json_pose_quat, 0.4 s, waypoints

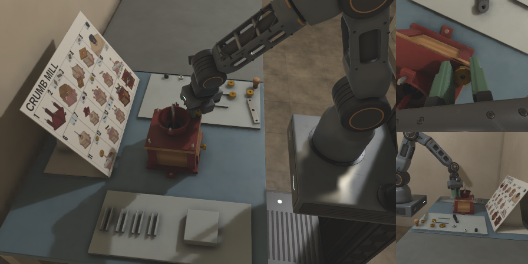R 468 -17 130, 17 -25 -95, -83 -55 0, 23. Base. Camera 398 614 782, 7 -64 -77, -99 -12 2
{"arm": {"position": [0.468, -0.017, 0.130], "rotation": [0.072, 0.871, -0.467, 0.134], "gripper": 0.023}, "base": [0.000, 0.000, 0.000]}

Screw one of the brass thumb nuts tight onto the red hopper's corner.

{"arm": {"position": [0.468, -0.017, 0.128], "rotation": [0.072, 0.871, -0.467, 0.133], "gripper": 0.038}}
